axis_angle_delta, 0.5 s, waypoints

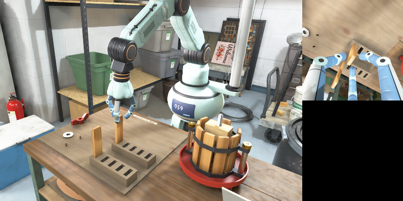R 591 -5 161, -1 -8 -100, -3 100 -8, 37, tips 0 -27 146, 23 14 146, -23 13 146. Base. Camera 1121 528 549, -74 -54 -39, -60 80 4

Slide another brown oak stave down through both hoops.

position: 0.0 0.0 -0.8; rotation: -0.01 -0.99 -0.16 0.1; gripper: 3.1; thumb: 0.0 0.4 0.0; index: -0.3 -0.2 0.0; middle: 0.3 -0.2 0.0
base: 0.0 0.0 0.0
